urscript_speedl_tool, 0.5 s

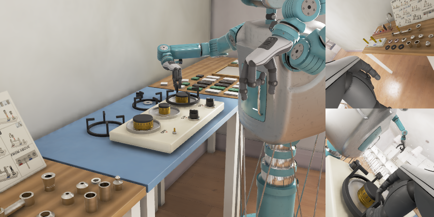R 65 520 1822, 13 90 -42, 27 -44 -86, 21, tips 14 21 124, 15 70 125, 7 45 63. L 231 285 939, 0 100 0, 87 0 49, 48, tips 15 -3 124, 15 -90 126, 6 -43 74. Base. Camera 628, -1 33 95, 100 2 0

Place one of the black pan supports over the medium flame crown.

speedl(in_tool([0.001, -0.010, 0.018, 0.00, 0.00, 0.00]), a=5) # right
rq_move(240) # right
set_thumb([0.000, 0.000, 0.000]) # right
set_index([0.000, 0.000, 0.000]) # right
set_middle([0.000, 0.000, 0.000]) # right
speedl(in_tool([0.000, 0.000, 0.000, 0.00, 0.00, 0.00]), a=5) # left
rq_move(125) # left
set_thumb([0.000, 0.000, 0.000]) # left
set_index([0.000, 0.000, 0.000]) # left
set_middle([0.000, 0.000, 0.000]) # left
set_base([0.000, 0.000, 0.000])
